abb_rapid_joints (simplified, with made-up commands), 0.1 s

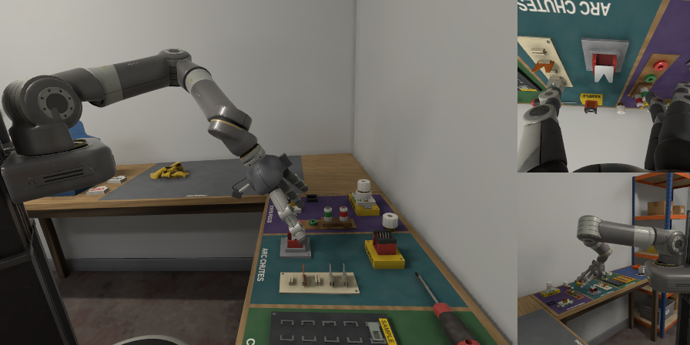R joints -23 77 -70 126 -38 -63 31, 502 -347 94, 39 -36 -85, 68 74 0, 152, tips 0 -89 177, 30 122 159, 0 88 179, -30 124 157. Torso joints 824. Base. Camera 71 -812 414, 54 78 -30, 80 -59 -8
MoveAbsJ [-23.0,76.8,-70.2,126.3,-37.9,-62.5,30.6], v10, fine, tool0;
g_MoveTo 152.3;
Set_thumb [0.0,-89.3,177.3];
Set_index [30.3,122.0,159.4];
Set_middle [0.0,87.9,178.9];
Set_ring [-30.3,124.1,157.4];
Set_torso [824.4];
Set_base [0.0,0.0,0.0];

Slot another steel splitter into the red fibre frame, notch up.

Set_thumb [0.0,-92.6,175.9];
Set_index [30.3,125.6,156.0];
Set_middle [0.0,91.0,178.3];
Set_base [0.1,0.0,0.0];
